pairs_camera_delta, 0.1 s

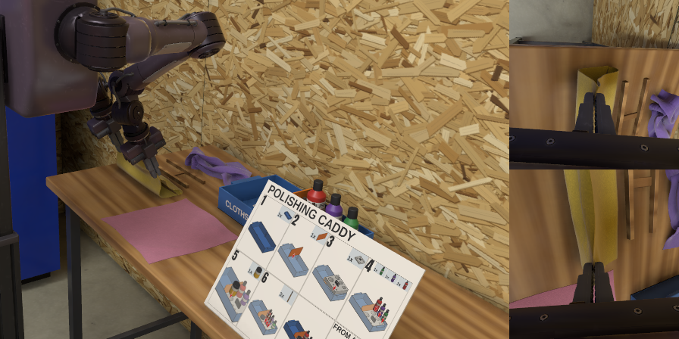R -278 8 1888, 25 76 60, 76 -54 36, 2. L -404 -68 2040, 25 76 59, 76 -54 37, 2. Base. Camera 846, 8 -92 -39

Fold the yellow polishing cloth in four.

R: position x=-10 y=+11 z=-3 rotation rx=+0.6 ry=+0.7 rz=-1.5 grip=-2 | L: position x=-10 y=+11 z=-3 rotation rx=+1.3 ry=+0.7 rz=-1.4 grip=-2 | base forward=+0 left=+0 turn_left=+0.0
